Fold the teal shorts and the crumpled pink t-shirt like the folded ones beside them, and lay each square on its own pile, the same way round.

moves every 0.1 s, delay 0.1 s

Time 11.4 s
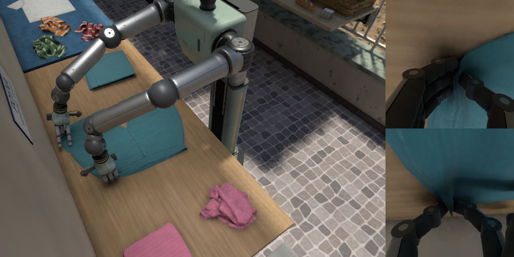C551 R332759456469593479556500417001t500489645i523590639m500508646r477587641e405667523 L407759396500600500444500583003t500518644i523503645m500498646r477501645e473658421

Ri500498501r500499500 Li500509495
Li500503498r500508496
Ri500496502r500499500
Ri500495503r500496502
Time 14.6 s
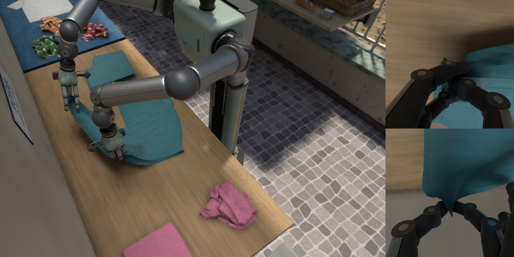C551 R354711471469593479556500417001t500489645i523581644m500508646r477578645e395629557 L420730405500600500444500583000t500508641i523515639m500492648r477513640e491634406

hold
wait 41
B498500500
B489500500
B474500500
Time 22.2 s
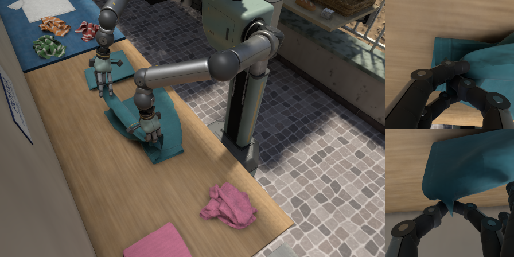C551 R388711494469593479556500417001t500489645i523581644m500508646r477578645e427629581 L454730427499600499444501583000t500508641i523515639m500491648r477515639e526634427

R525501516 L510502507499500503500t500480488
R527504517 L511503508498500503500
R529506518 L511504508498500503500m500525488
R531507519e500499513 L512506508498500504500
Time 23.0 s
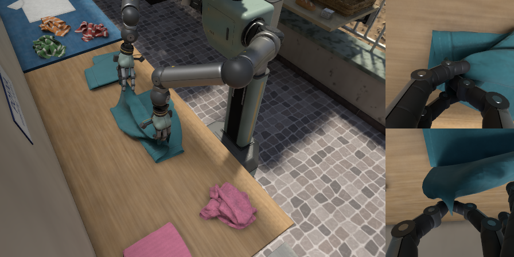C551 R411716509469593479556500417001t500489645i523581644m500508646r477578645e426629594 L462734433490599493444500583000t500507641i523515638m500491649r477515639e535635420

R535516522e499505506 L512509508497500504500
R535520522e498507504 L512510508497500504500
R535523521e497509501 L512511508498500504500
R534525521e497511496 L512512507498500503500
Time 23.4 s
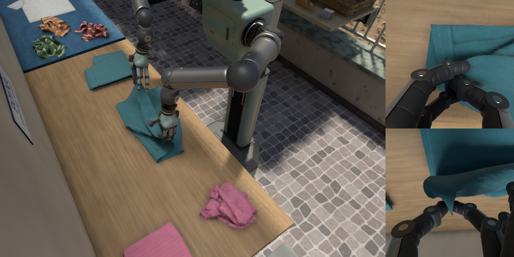C551 R426724518468593479556500417001t500489645i523581644m500508646r477578645e425632598 L467739437484598489444500583000t500506641i523516638m500491649r477515639e539637418

R532526520e496513494 L511512506498500503500
R529526518e496515491 L510512506499500503500
R527525517e496516490 L509511506499500503500
R524524516e497516488 L508511505498500502500
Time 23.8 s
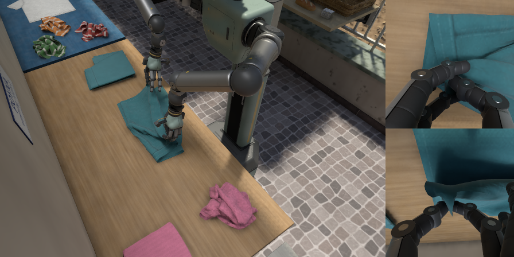C551 R439735527469593479556500417001t500489645i523581644m500508646r477578645e424637596 L471744439480597487444500583000t500506641i523516638m500491649r477515639e542640416

R522523514 L507511505498500502500
R519521512 L506510505499500502500
R517520511 L506509504499500502500
R515518510 L506508503499500502500
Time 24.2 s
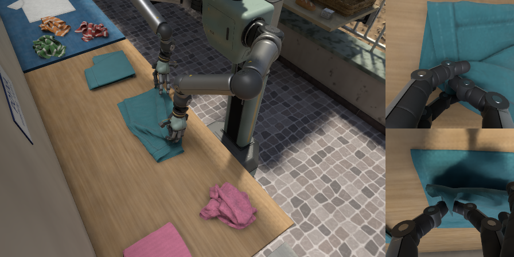C551 R449747533469593479556500417001t500490645i523581644m500508646r477578645e422646589 L474750441476596484444500583000t500506640i523516638m500491649r477515639e542644415

R512515508t500531480 L504507503499500502500
R507508505
L502501501
hold
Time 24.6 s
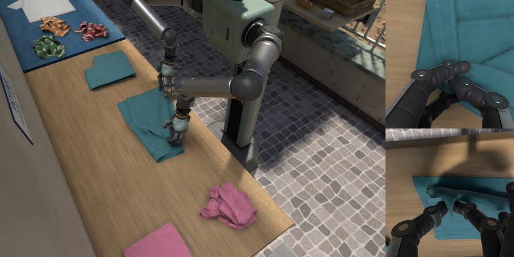C551 R453752536469593479556500417001t500490645i523581644m500508646r477578645e422650587 L475752442474595483444500583000t500506640i523516638m500491649r477515639e542646415

L501499500
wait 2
L500499500
L500499499
hold
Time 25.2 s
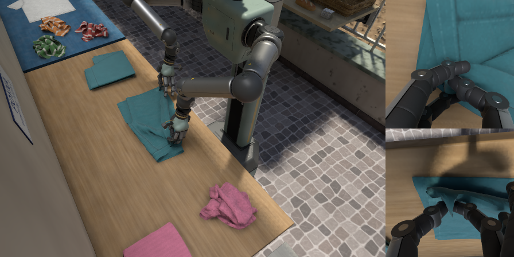C551 R453752536469593479556500417001t500490645i523581644m500508646r477578645e422650587 L475752442474595483444500583000t500506640i523516638m500491649r477515639e543646415

hold
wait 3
L500499500
R499500500 L499499499 B498500500
R498500499 L497499498 B496500500
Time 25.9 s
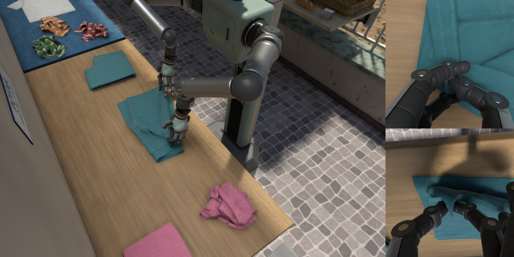C551 R453752536469593479556500417001t500490645i523581644m500508646r477578645e422650587 L474752442475595483444500583000t500506640i523516638m500491649r477515639e543646415

R497499498 L496499498 B494500500
R496498497 L495499498 B493500500
R494499496 L494499496 B491500500
R492499495 L492499495 B490500501
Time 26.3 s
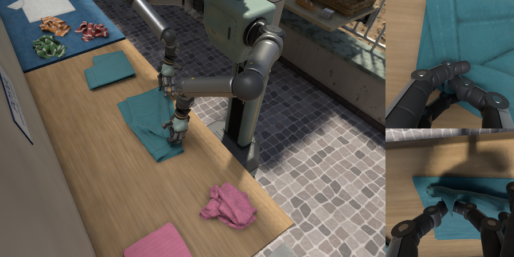C551 R453752536469593479556500417001t500490645i523581644m500508646r477578645e424650589 L474752442475595483444500583000t500506640i523516638m500491649r477515639e544646416

R491499495 L491499494 B489500501
R491499494 L490499493 B488500500
R490499493 L489499493 B486500500
R489499493e500498504 L489499493 B485500501
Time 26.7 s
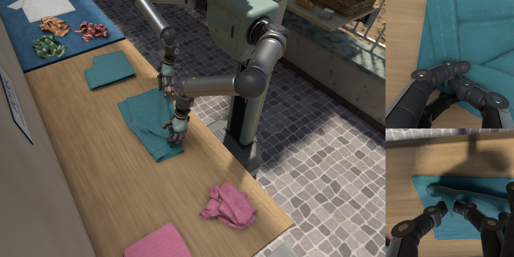C551 R453752535469593479556500417001t500490645i523581644m500508646r477578645e428650594 L474752442475595483444500583000t500506640i523516638m500491649r477515639e546646420

R489499493e500498503 L489499493 B485500501
R488499492500500500500e500499503 L488499492 B484500500
R487499492e500499503 L487499491 B484500500
R487499492 L487499491 B484500501
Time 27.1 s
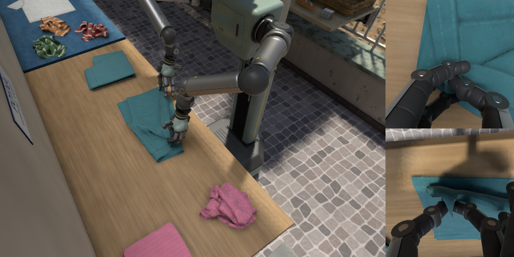C551 R453752535469593479556500417001t500490645i523581644m500508646r477578645e433649599 L474752442475595483444500583000t500506640i523516638m500491649r477515639e550646424

R487499492 L487499492 B484500501
R487500492 L487499491e491498505 B483500500
R488499493 L488499491 B484500500
R489499493 L488498493 B485500501
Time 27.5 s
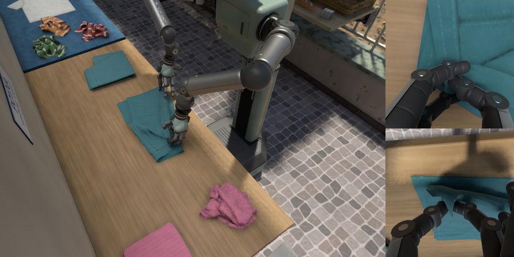C551 R453752535469593479557500417001t500490645i523581644m500508646r477578645e439649604 L475752441475595483444500583000t500506640i523516638m500491649r477515639e552646430

R489499493 L489499493 B486500501
R489500493 L489500492 B486500500
R490499494 L490499494 B487500500
R492499495 L491499494 B488500500
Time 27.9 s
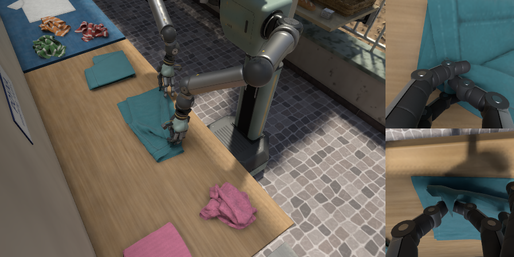C551 R453752535469593479557500418001t500490645i523581644m500508646r477578645e446649608 L475752442475595483444500583000t500506640i523516638m500491649r477515639e555647436

R493499495 L493499495 B490500500
R494499496 L494499496 B492500500
R495499497 L495499496 B493500501
R496499497 L496499497 B494500501
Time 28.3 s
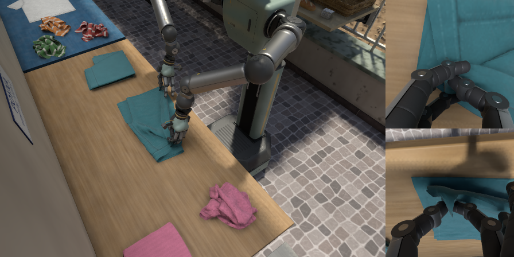C551 R453752535469593479557500418001t500490645i523581644m500508646r477578645e448649610 L475752442475595483444500583000t500506640i523516638m500491649r477515639e556647439

R498499499 L498499498 B496500500
R500499500
hold
hold
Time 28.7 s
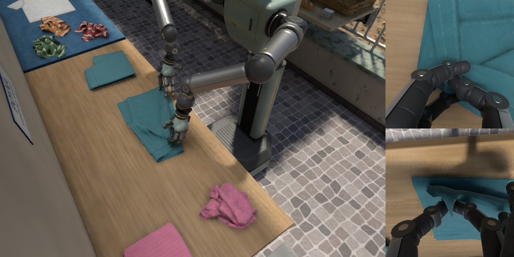C551 R453752535469593479557500418001t500490645i523581644m500508646r477578645e450649610 L475752442475595483443500582000t500506640i523516638m500491649r477515639e557648440

R497490498499500501500 L498493499499500501500
R493479496499500502500 L496487498498500503500
R489472494498500503500 L495482497498500504500
R487469492498500504500 L494482496498500504500
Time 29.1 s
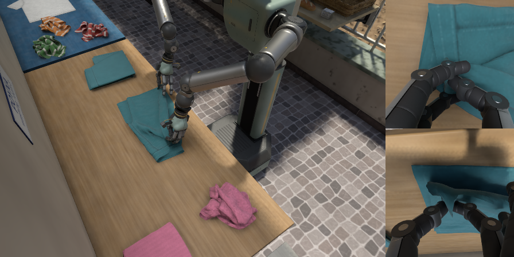C551 R451747534468592478557500418001t500489645i523581644m500508646r477578645e450647611 L473749441472594481443500583000t500506640i523516638m500491649r477515639e557646440

R483466489497500505500 L491480494497500504500
R480464487497500505500e503482501 L489479493496500505500
R477463486497501505500e503482501 L487478492496500505500
R476463485497501505500e503484499 L486477491496500506500
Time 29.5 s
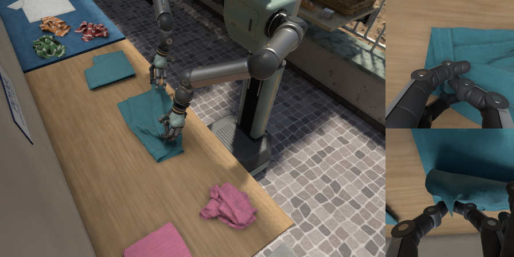C551 R441730528461588473556500417001t500489645i523581644m500508646r477578645e451638613 L468739437465591476443500582000t500506640i523516638m500491649r477515639e559642440

R473462483496500506500e503486499 L484478490496501506500
R472464482496500506500e503487497 L484480489496501506500
R469466480496500507500 L482482489496500507500
R467469479496500507500 L481484488495500507500
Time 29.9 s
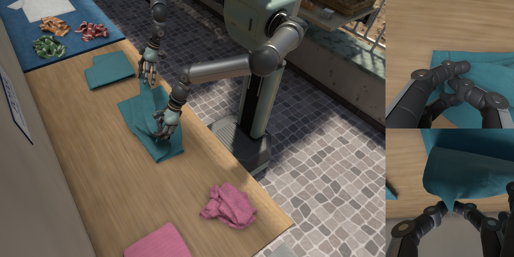C551 R430716521454583469556500417001t500489645i523581644m500508646r477578645e452633613 L461731433458586472444500583000t500506640i523516638m500491649r477515639e559640441

R466471478496500506500 L481486487495500507500
R465472478496500506500 L480487487495500508500
R465475477496500506500e502495485 L480489486495500508500
R465477478496500506500e502496483 L480490487496500507500
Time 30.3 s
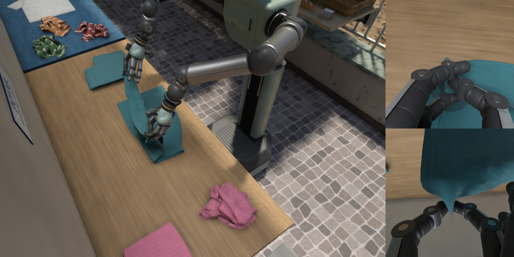C551 R414704510447577464556500417001t500490645i523581644m500508646r477578645e453631609 L452726427449579466444500583000t500506640i523516638m500490649r477515639e558639441

R466479478496500506500e501499482 L480491487496500506500
R467482479497500505500e501502481 L481492487496500506500
R469487481497500505500e501503480 L483494488496500506500
R473489482497500504500 L485496490497500505500
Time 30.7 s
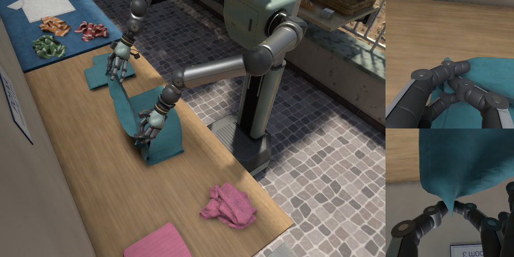C551 R398696499441571460556500417001t500490645i523581644m500508646r477578645e454630601 L442722420442571461444500583000t500506640i523516638m500490649r477515639e554642443

R476490485498500504500 L487496491497500504500
R481492488498500503500 L489497493497500504500
R490495493 L494498497
R498497499499500501500
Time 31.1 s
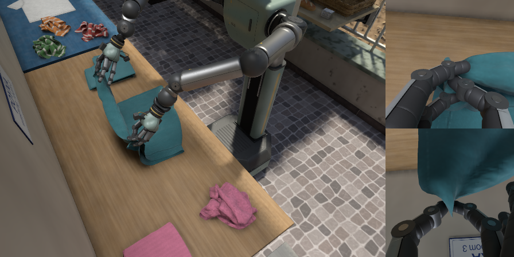C551 R389693494439568459556500417001t500490645i523581644m500508646r477578645e454631596 L437722416439567458444500583000t500506640i523516638m500490649r477515639e552643445

hold
hold
hold
L501499500
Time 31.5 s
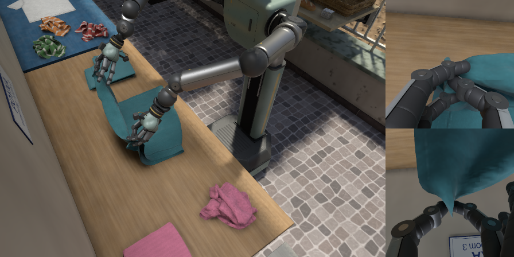C551 R389692494438567458556500417001t500490645i523581644m500508646r477578645e454631596 L437721417439567458444500583000t500506640i523516638m500490649r477515639e552644445

R501500500
R501500499
hold
hold
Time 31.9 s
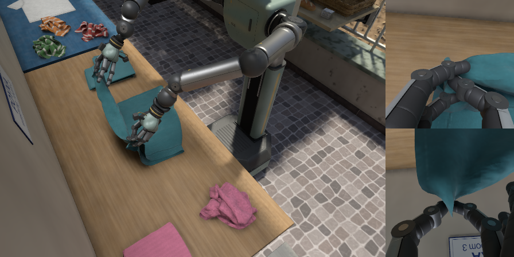C551 R389693493438567458556500417001t500490645i523581644m500508646r477578645e454631595 L437722416439567458444500583000t500506640i523516638m500490649r477515639e551644445

hold
hold
hold
R506503504500500501500 L504501502500500501500
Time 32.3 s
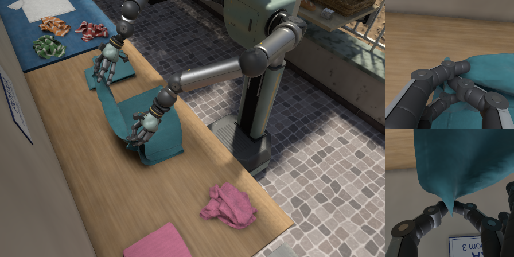C551 R389693493438567458556500417001t500490645i523581644m500508646r477578645e454631595 L437721416439567458444500583000t500506640i523516638m500490649r477515639e551644445

R511507507499500501500 L507503504499500503500
R514510510498500502500 L508505505498500503500
R516511511498500503500 L509505505497500503500
R518513512 L510506506497500504500
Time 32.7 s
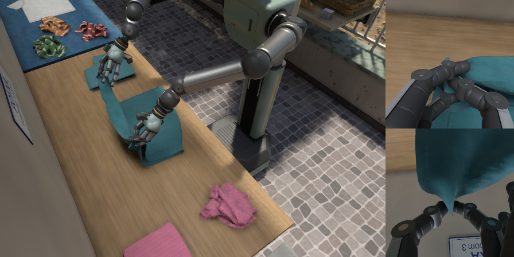C551 R393697496437565457556500417001t500490645i523581644m500508646r477578645e453633599 L439723418436564457444500583000t500506640i523516638m500490649r477515639e554644443

R520515512498500502500e498504512 L511508506497500505500
R521516513498500503500 L512509506497500505500
R522518514498500504500 L512509507497500506500
R523520515498500504500 L512509508497500506500
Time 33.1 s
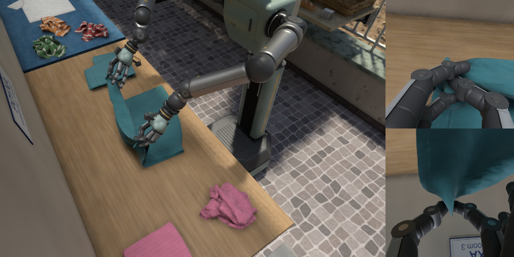C551 R401703501434561455556500417001t500490645i523581644m500508646r477578645e452634606 L443727420432557454444500583000t500506640i523516638m500490649r477515639e557646440

R524522516498500503500 L513511508496500506500e508512495
R525523516497500503500 L512512508496500506500e508518494
R524523515497500504500 L513513507497500505500e506516495
R525525515498500504500 L513513508497500504500e503513497
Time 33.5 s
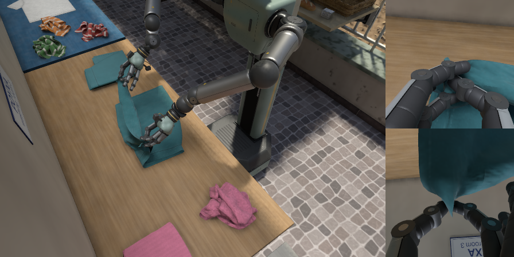C551 R411713508431556453556500417001t500490645i523581644m500508646r477578645e451639612 L448732423428549451444500583000t500506640i523516638m500490649r477515639e561651438

R525525515498500503500 L513512507497500504500e501509499
R524526516499500502500e498513503 L513514508498501503500
R523525516e498511501 L511513507499501503500
R523525514499500501500e499513502 L511513507499500503500
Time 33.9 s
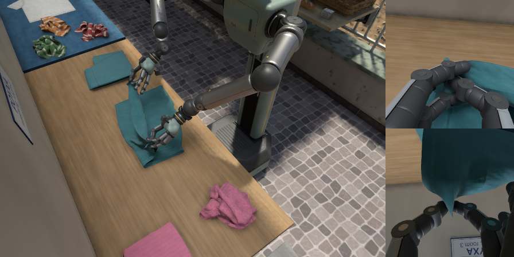C551 R421725514429552452556500417001t500490645i523581644m500508646r477578645e450645615 L453738426425543450444500583000t500506640i523516638m500490649r477515639e563655437

R522525514499500502500e499519505 L511514506498500503500
R520524513499500502500e498519504 L510513506498500503500
R519523512e500515501 L510512506498500502500
R518521511499500501500e499505491 L509511506498500502500
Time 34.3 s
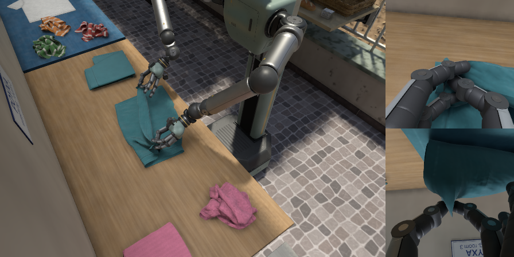C551 R430736520428550451556500417001t500490645i523581644m500508646r477578645e449652617 L457744429424539449444500583000t500506640i523516638m500490649r477515639e562657437

R517520510 L508511505499500502500
R514517508499500501500 L507510504499500502500
R513517508499500501500e500498476 L507509503499500502500
R512515507499500501500e500516492 L506508503499500502500
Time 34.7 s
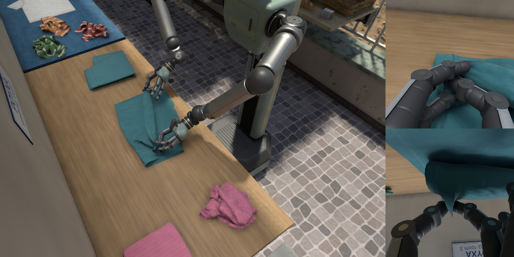C551 R437746524427548451556500417001t500490645i523581644m500508646r477578645e449652607 L460750431423536448444500583000t500505640i523516638m500490649r477515639e559660439

R509511506e500530509 L505506503
R504506506e500523510 L503502503
Re500510503
R501499501e500503501 Le500503499
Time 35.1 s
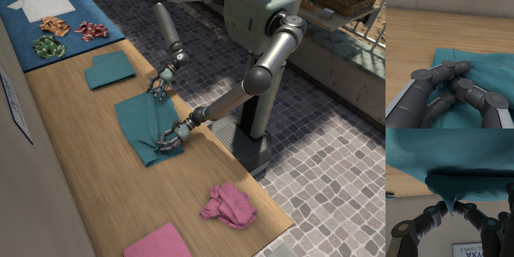C551 R439749526427548451556500417001t500490645i523581644m500508646r477578645e449660610 L461751432422535448444500583000t500505640i523516638m500490649r477515638e558661440

R502499500500500501500e500503500
R502499500e500503501
Re499503502
L501499501
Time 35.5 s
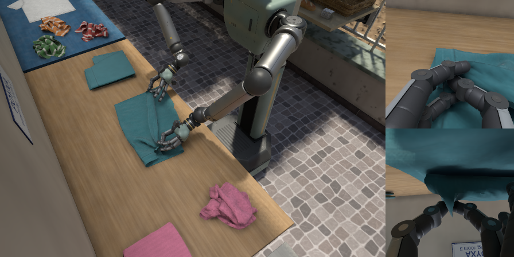C551 R439749526427547451556500417001t500490645i523581644m500508646r477578645e449660609 L461752432422535448444500583000t500505640i523516638m500490649r477515638e558661440

hold
hold
R501500502 L501500501
hold
hold
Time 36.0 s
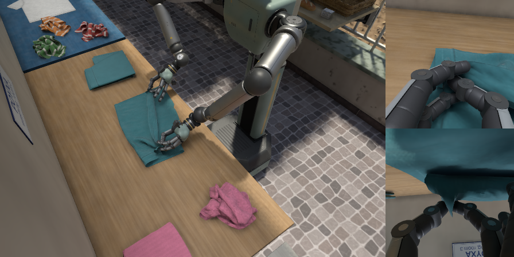C551 R439749526427547451556500417001t500490645i523581644m500508646r477578645e449660609 L461752432422535448444500583000t500505640i523516638m500490649r477515638e558661440

hold
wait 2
R502495502e499505509 L502495500
R502490502e500506516 L502490500
R502486503e501507522 L503486500
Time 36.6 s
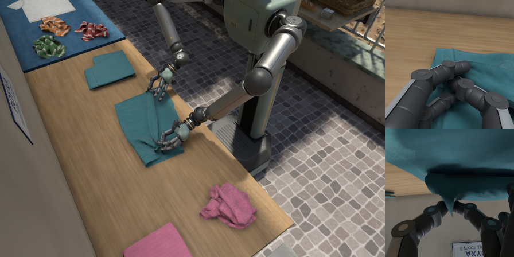C551 R439747526427547451556500417001t500490645i523581644m500508646r477578645e449661612 L461750432422535448444500583000t500505640i523516638m500490649r477515638e558660439

R501484503e502508525 L503485499
R501483503e503508525 L503485499
R501484503e503504521 L502484499
R501486503e502503517 L502486499
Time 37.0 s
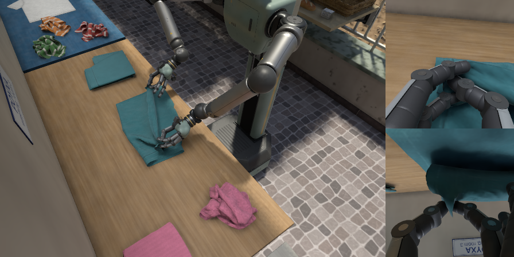C551 R439741527427547451556500417001t500490645i523581644m500508646r477578645e450662619 L462745432422535448444500583000t500505640i523516638m500490649r477515638e561657438

R501489502e502503513 L503490499
R502494502e501503508 L502494499
Re501502503
hold
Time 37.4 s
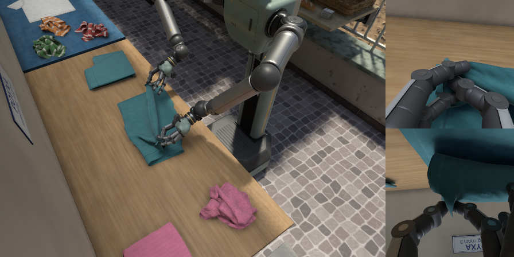C551 R439738527427547451556500417001t500490645i523581644m500508646r477578645e451663624 L463741432422535448444500583000t500505640i523516638m500490649r477515638e563654437

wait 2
Rm500456466 Li500499500
Rt500521487i500504497m500467477r500506498 Lt500491494i500490504m500517492r500491504
Rt500498497i500512493m500495494r500516491 Lt500511502i500470508m500496497r500475507
Rt500479500i500519487m500520500r500518489 Lt500527505i500458509m500482498r500456508
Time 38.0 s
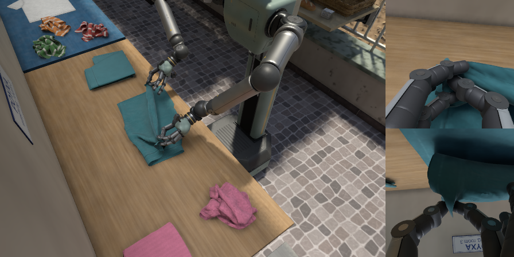C551 R439737527427547451556500417001t500489644i523583643m500508646r477581644e451662624 L463741432422535448444500583000t500506640i523512639m500490649r477511640e563654437

Rt500475501i500516488m500526501r500518487 Lt500530505i500464506m500482498r500461505
Rt500476501i500510492m500527502 Lt500526503i500477502m500479499r500473502
Rt500488501i500506495m500513501r500507494 Lt500512501i500486500m500488500r500487500
Rm500503500 Lt500504500m500494500
